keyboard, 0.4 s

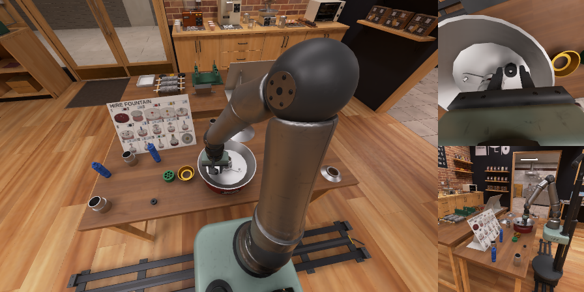R -16 610 350, 1 100 -1, -100 1 0, 36. Base. Camera 709, 0 77 64, 100 0 0

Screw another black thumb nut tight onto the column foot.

> q1 x36
